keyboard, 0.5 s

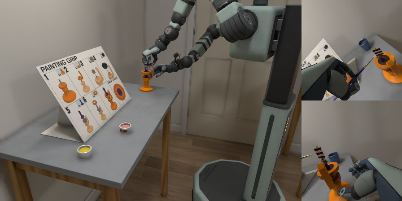R 20 379 1253, -69 44 -58, -64 2 77, 46, tips 13 10 105, 17 68 106, 3 68 105, -11 69 102. L -11 297 1130, -7 99 8, 100 7 -1, 0, tips 15 -31 91, 16 -44 91, 6 -38 53, -9 -36 47. Base. Camera 1258, 0 40 92, 100 0 0

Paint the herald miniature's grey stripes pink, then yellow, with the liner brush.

L> a5 r2 w4
